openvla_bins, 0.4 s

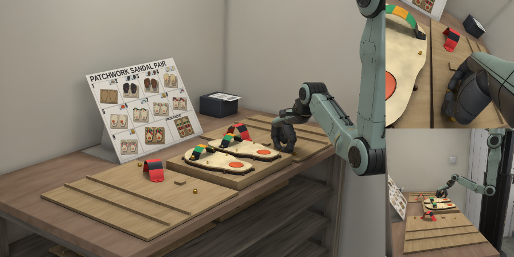R 296 76 2024, -2 95 32, -38 -31 87, 0, tips 22 41 128, 25 67 131, 8 52 88, -13 48 78. Base. Camera 673, 1 -96 -29

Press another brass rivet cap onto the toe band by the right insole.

123 106 119 128 125 127 0 128 131 127 128 124 127 128 128 124 128 128 125 128 128 128
